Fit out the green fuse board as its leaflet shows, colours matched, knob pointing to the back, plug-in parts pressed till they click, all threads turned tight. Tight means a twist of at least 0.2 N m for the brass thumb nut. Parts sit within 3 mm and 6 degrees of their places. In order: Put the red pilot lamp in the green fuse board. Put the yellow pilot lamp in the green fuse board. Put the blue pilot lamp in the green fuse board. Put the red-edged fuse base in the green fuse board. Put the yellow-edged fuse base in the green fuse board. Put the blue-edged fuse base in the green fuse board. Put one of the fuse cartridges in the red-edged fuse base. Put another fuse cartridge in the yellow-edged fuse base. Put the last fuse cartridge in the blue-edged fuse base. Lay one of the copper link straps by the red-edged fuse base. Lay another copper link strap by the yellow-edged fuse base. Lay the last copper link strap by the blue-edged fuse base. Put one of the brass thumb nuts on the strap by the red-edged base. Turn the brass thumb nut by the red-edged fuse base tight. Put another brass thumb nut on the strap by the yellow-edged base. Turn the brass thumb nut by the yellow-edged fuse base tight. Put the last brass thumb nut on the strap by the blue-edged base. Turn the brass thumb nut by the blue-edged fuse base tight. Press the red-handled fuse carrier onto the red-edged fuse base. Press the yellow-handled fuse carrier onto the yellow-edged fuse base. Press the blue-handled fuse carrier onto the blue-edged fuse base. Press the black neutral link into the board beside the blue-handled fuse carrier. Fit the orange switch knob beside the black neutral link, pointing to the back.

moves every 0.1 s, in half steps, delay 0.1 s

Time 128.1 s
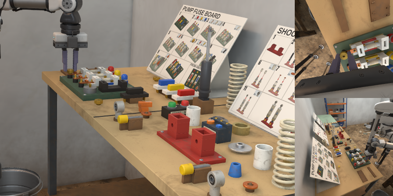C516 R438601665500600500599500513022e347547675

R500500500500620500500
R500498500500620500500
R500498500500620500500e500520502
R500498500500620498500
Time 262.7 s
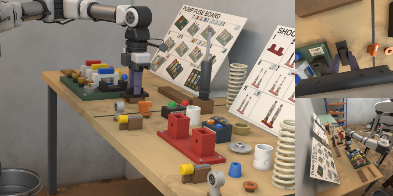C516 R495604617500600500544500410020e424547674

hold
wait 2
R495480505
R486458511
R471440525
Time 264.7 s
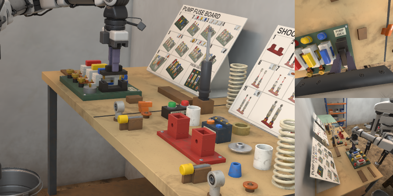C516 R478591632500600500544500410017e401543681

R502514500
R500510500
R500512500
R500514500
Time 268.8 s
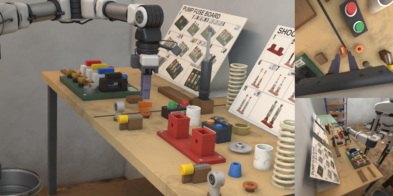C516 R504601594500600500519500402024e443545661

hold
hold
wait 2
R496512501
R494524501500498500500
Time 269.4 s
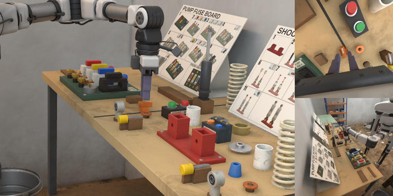C516 R504602594500600500519500402024e442545662

R496526501
R500524500500500500476e502520500
R500518500
R500510500
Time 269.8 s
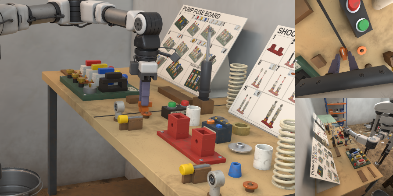C516 R503606594500600500519500402024e442548662

hold
hold
hold
hold
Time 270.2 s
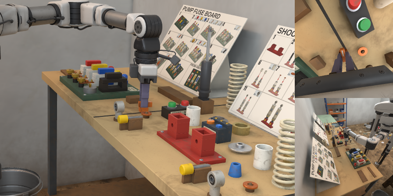C516 R503608594500600500519500402011e442549662

hold
R491488506500498500500
R479476515500496500500
R459470528500492500500
R445470537500490500500
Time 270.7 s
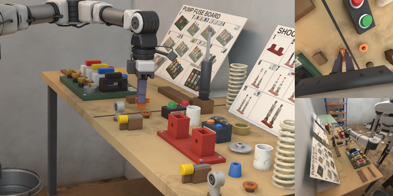C516 R498604597501600500522500403011e438547665

R432470546500488500500
R425472551500488502500
R424472554500486502500
R423474552500486502500
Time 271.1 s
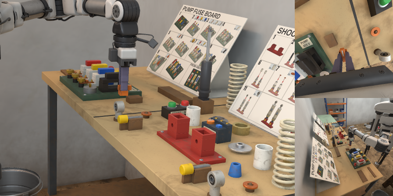C516 R485598606501600500530500405011e426544673

R423474552500486502500
R423476552500486502500
R429480549500488502500
R440486542500490500500
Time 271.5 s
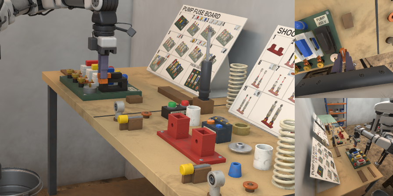C516 R468593617500600500540500408011e406542680

R457500530500494500500
R473512518500496502500
R488516509
R497512503
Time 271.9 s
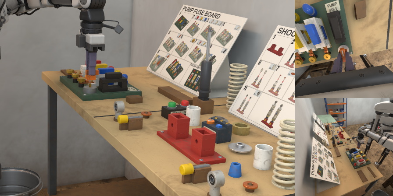C516 R460594623500600500544500410011e391543682

hold
hold
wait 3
R502506500
R502512500500498500500
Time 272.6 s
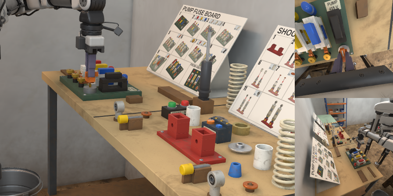C516 R460595623500600500544500410011e392543682

R500514500
R500512500500498498500
R500514500
R500520500500500500500
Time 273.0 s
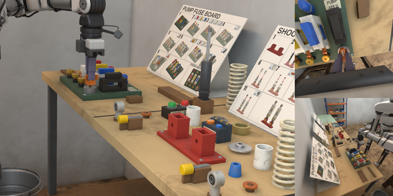C516 R460598623501600500545500411011e391545682

R500520500
R500516500e500518502
R502520500e500516502
R502524500e500512502
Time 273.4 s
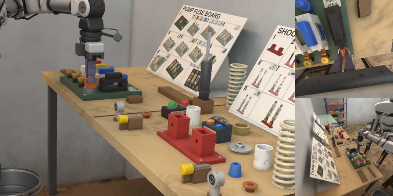C516 R460599623501600500545500411011e391547682

R502526500
hold
hold
R502516500
R502506500
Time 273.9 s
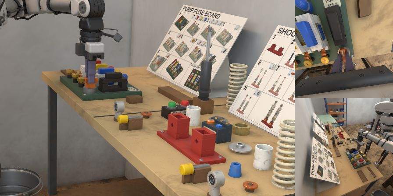C516 R460599623500600500545500411011e391547682

R502500500
R502498500
R502496500
hold
hold
R502496500500500500511
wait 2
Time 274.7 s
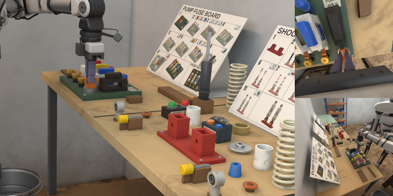C516 R460599623500600500545500411011e391546682

hold
hold
hold
R498492500
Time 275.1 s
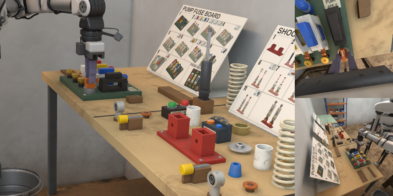C516 R460599623500600500545500411022e392546682

R496474501
R491456506500500500528
R480442513
R471432519
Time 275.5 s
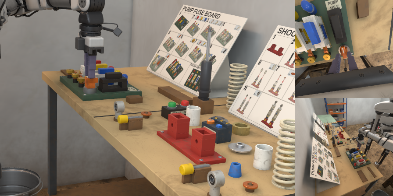C516 R459592624501600500545500411022e388542682

R466424522e449450493
R468424521e444436488
R472428521e452450488
R475442518
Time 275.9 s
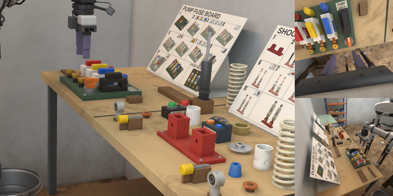C516 R452576628501600501545500411050e377531680

R478460513e470480492
R486480509e473472490
R495496503e479472490
R500504502e490480492
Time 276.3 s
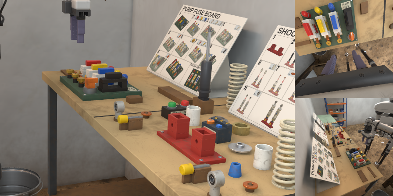C516 R448568631501600500545500411050e372526678

R500504500
hold
hold
hold
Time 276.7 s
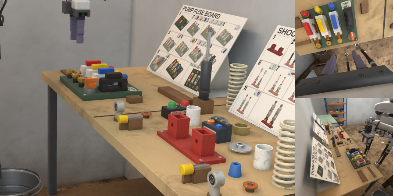C516 R448569631500600500545500411050e371525678

hold
hold
hold
hold
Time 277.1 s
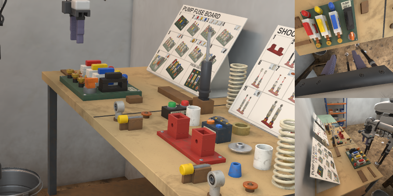C516 R448569631500600500545500411050e371525678

hold
hold
hold
hold
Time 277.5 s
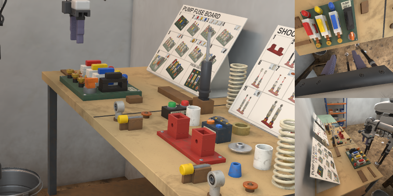C516 R448569631500600500545500411050e371525678

done
